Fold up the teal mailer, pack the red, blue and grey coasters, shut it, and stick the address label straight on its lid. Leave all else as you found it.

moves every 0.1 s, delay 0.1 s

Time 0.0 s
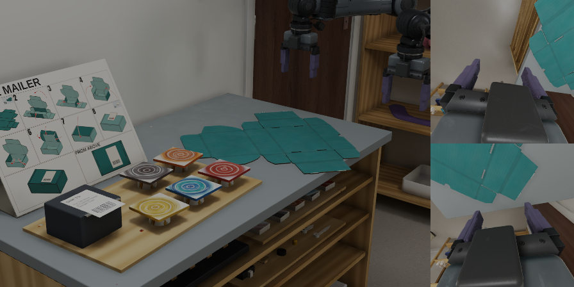C522 R565647762500600500423500563094e648595798 L623644672500600500423500563094e707585705

hold
B501501498
B502503493
B504507487
B506511480
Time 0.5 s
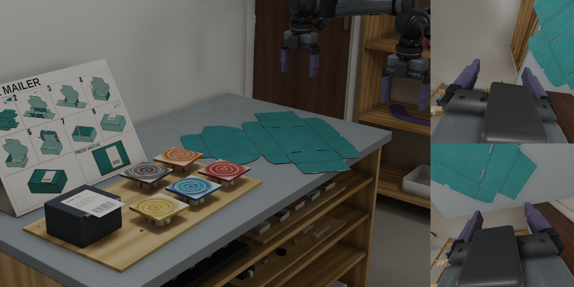C522 R565647763500600500424500565094e649595797 L622644672500600500424500565094e707585703

B508514473
B510517466
B512519460
B515522455
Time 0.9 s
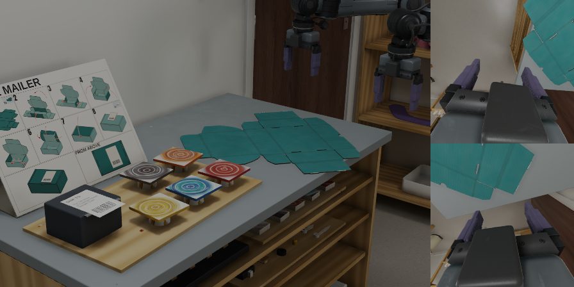C522 R568647769500600500431500572094e655595795 L616644673500600500431500572094e703585695

B517525450
B518528444
B519530439
B521532435
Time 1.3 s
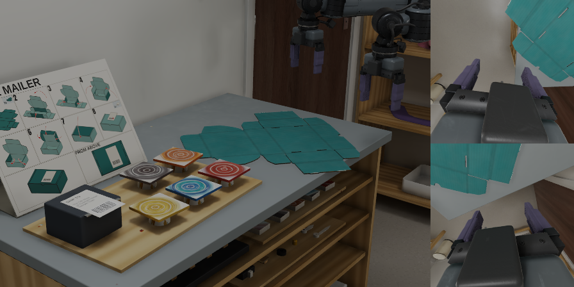C522 R573647777500600500442500582094e662595790 L606644674500600500442500582094e697585686

B522534431
B524536427
B525537424
B526538422
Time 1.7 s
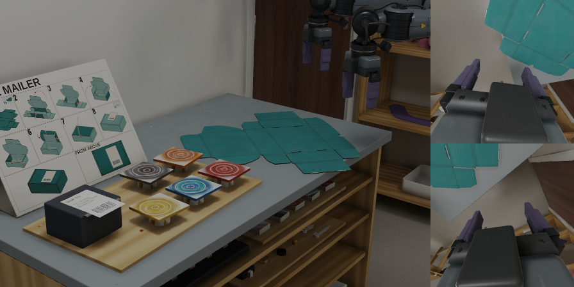C522 R583647787500600500461500592094e672595781 L593644680500600500461500592094e684585672

B526539420
B527540418
B528541417
B528541417
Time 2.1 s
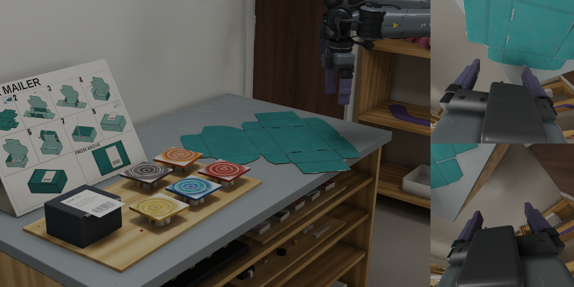C522 R597647796500600500485500599094e681595768 L580644690500600500485500599094e667585659

B527540417
B527539417
B527539419
B526539421
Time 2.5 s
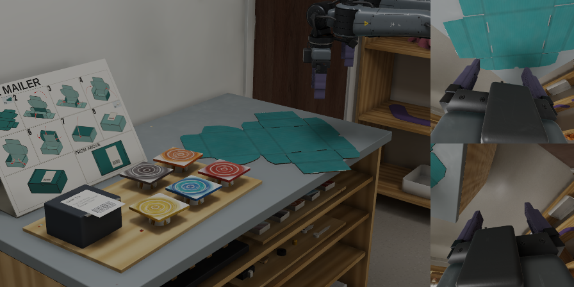C522 R614647801500600500514500599094e688595749 L568644705500600500514500599094e640585650

B525538423
B524536426
B523534430
B522533433
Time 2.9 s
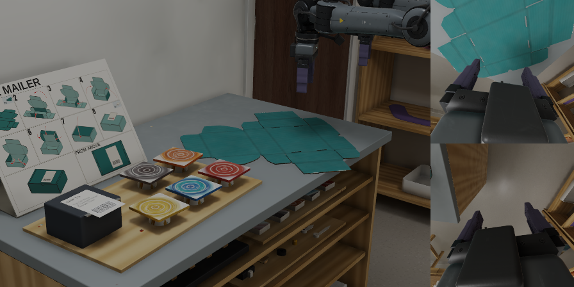C522 R629647802500600500536500593094e689595734 L562644718500600500536500593094e619585649

B520531438
B519529442
B517526447
B515523453
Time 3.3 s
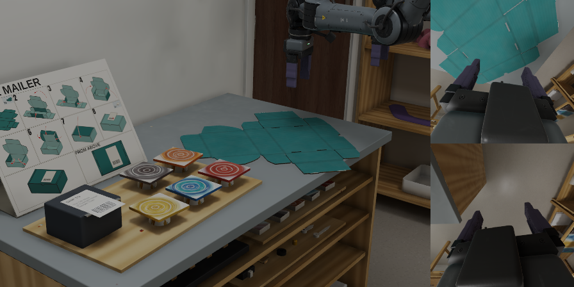C522 R639647800500600500551500586094e688595725 L559644728500600500551500586094e607585650

B513520459
B511518465
B509515470
B506511477
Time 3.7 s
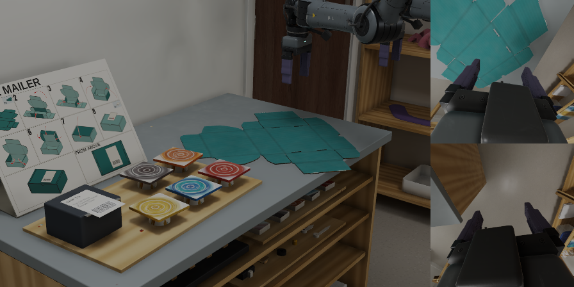C522 R647647798500600500562500579094e685595716 L559644737500600500562500579094e594585654

B504508484
B503505491
hold
hold
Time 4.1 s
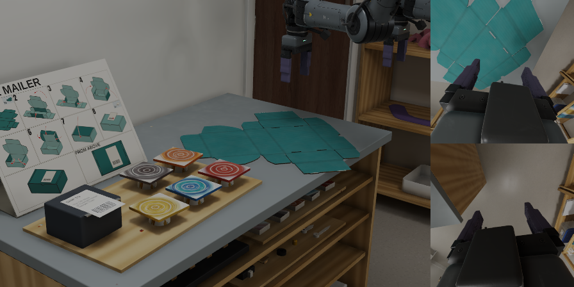C522 R649647797500600500564500577094e685595714 L559643739500600500564500577094e591585655

hold
hold
hold
R500501500 L500501500
R500506500e500506500 L500507500e500506500
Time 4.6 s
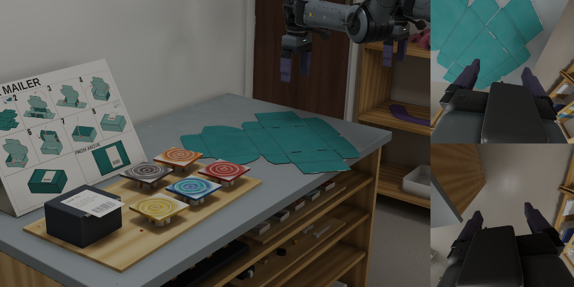C522 R649647797500600500564500577094e685595714 L559644739500600500564500577094e591585655

R500515500e500515500 L500515500e500515500
R500521500e500521500 L500521500e500521500
R500523500e500522500 L500523500e500521500
R500522500e500521500 L500521500e500521500
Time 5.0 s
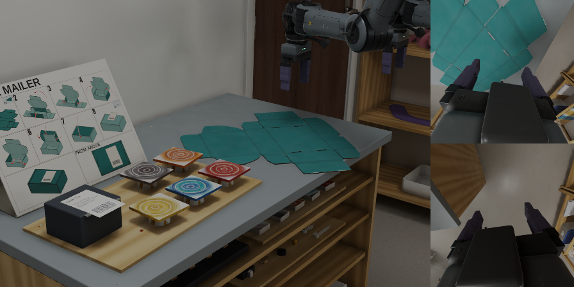C522 R649654797500600500564500577094e685600714 L559651739500600500564500577094e591590655

R500517500e500521500 L500517500e500521500
R500509500e500513500 L500509500e500513500
R500502500
hold
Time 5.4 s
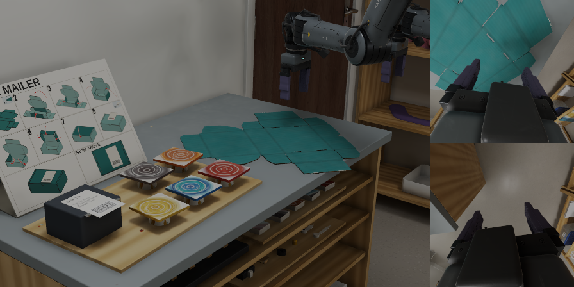C522 R649660797500600500564500577094e685609714 L559657739500600500564500577094e591598655

hold
hold
hold
L499501499
L495502495500497502500
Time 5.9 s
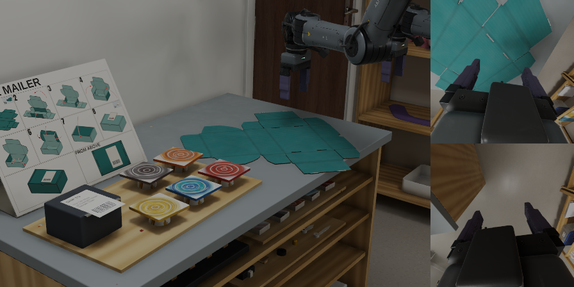C522 R649660797500600500564500577094e685608714 L559657739500600500564500577094e591598655

L489504488500493504500
L483506480500490506500
L479507473500487508500
L477508467501484510500
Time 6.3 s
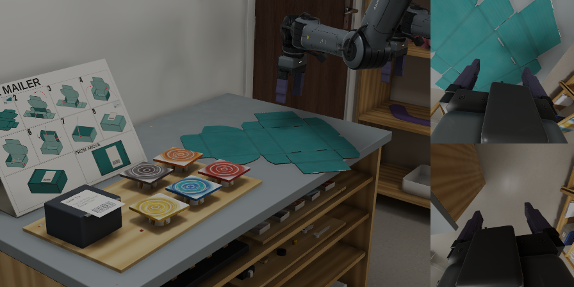C522 R649660797500600500564500577094e685608714 L553659733493600500554504584094e589600650

L477508462502483511500
L480507457503482511500
L485506454504482512500
L491505452504483511500
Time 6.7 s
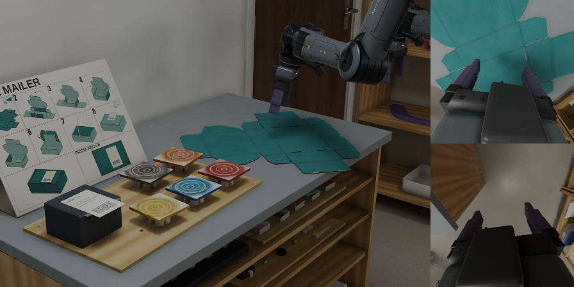C522 R649660797500600500564500577094e685608714 L543662716476597499529508595094e584604633

L497503451505484510500e490498448
L503502451506485509500e491494449
L509502452506487507500
L512501454506488505500
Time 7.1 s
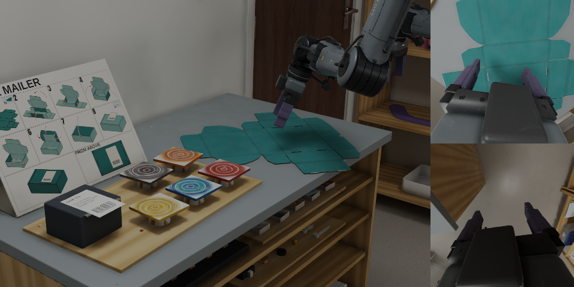C522 R649660797500600500564500577094e685608714 L543663694463593501505501600094e579603609

L514499457506490503500
L515498462504491502500
L513498468503492501500
L509498476503494500500
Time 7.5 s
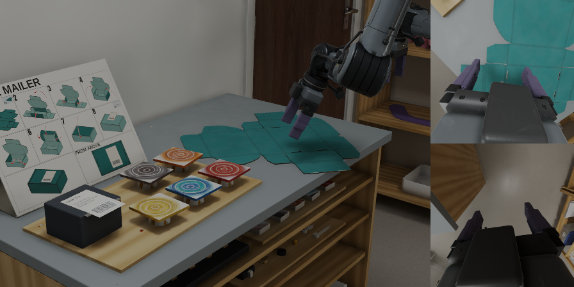C522 R649660797500600500564500577094e685608714 L549662674458591502488492599094e574596588

L508499483502496500500
L504500491
L500500498
hold
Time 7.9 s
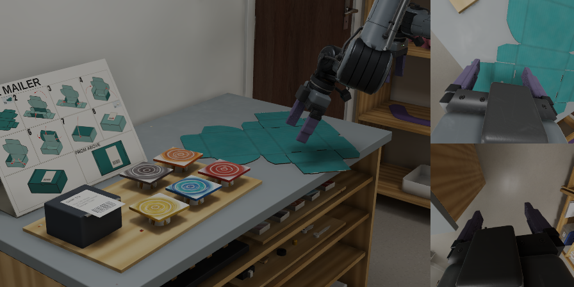C522 R649660797500600500564500577094e685608714 L551662670458591502485490598094e573593583

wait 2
R499500500
R496500501
R488499503502499501500
R477498504503499502500
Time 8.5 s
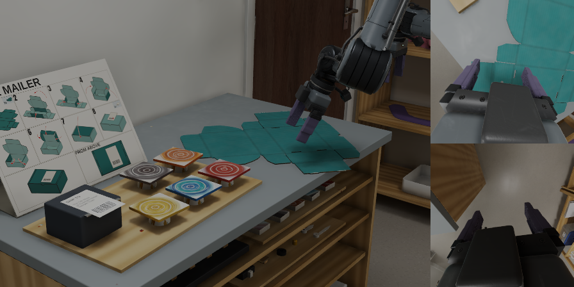C522 R649660797500600500564500577094e684608714 L551662670458591502485491598094e573593584

R466498505504499504500
R456496507506498505500
R447494506507497506500
R439491505508497507500
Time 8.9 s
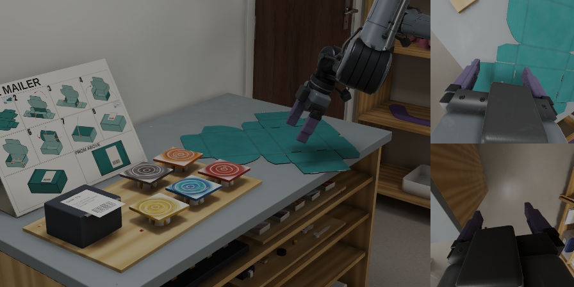C522 R631659800494599508562498578094e680608719 L551662670458591502485491598094e573593584

R431488502509497508500
R424486498509497510500e483497516
R419484493509496511500e482496517
R417481488509495512500e481494517
